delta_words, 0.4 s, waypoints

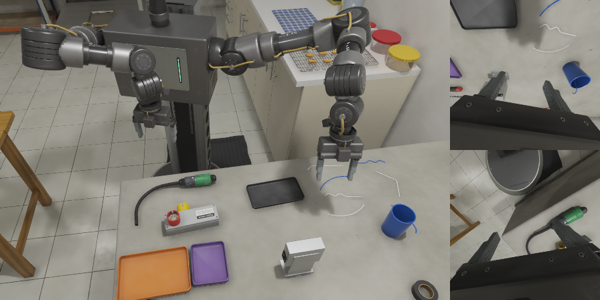R -229 767 786, 0 100 0, 99 0 -17, 110. L 324 726 581, 3 96 -27, 100 -4 -3, 79. Base. Camera 929, 0 73 68, 100 -1 0

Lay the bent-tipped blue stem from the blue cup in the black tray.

R right 1 tipaway 0 L right 95 down 7 near 26 tipnear 11 ccw 5 tipright 1 close 18 B500500500
